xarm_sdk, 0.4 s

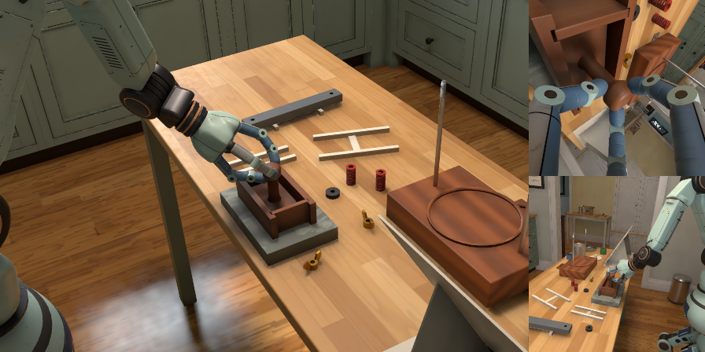R 439 156 116, 70 -28 -65, 61 -24 76, 26, tips 0 -19 145, 19 10 145, -19 11 145. Base. Camera 221 -783 779, 18 80 -57, 96 -27 -8
arm.set_servo_cartesian([439.4, 156.1, 116.2, 130.9, 0.0, 68.3])
arm.set_gripper_position(157)
arm.move_thumb(0.0, -19.5, 144.9)
arm.move_index(18.9, 10.5, 145.4)
arm.move_middle(-19.3, 11.1, 145.4)
base.move(0.0, 0.0, 0.0)

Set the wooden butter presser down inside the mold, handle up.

arm.set_servo_cartesian([438.7, 156.0, 102.7, 130.9, 0.0, 68.3])
arm.set_gripper_position(68)
arm.move_thumb(0.0, -5.5, 138.9)
arm.move_index(-8.1, 0.5, 129.4)
arm.move_middle(7.7, 1.2, 130.4)
base.move(0.0, 0.1, 0.0)
